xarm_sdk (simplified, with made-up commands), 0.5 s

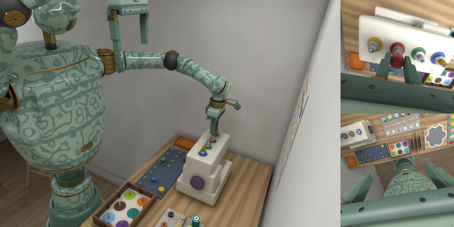R 382 11 712, 6 0 -100, 0 -100 0, 110. L 540 384 291, 1 0 -100, 1 -100 0, 27. Base. Camera 801 -520 847, -42 78 -46, 87 50 4
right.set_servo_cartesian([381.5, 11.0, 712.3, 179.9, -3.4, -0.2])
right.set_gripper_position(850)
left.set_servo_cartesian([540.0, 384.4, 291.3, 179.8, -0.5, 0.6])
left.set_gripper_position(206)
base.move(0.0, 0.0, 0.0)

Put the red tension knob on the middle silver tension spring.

right.set_servo_cartesian([381.5, 10.8, 712.3, 180.0, -3.4, -0.2])
left.set_servo_cartesian([540.1, 383.4, 282.2, 179.8, -0.5, 0.6])
left.set_gripper_position(147)
base.move(0.2, -0.1, 0.0)
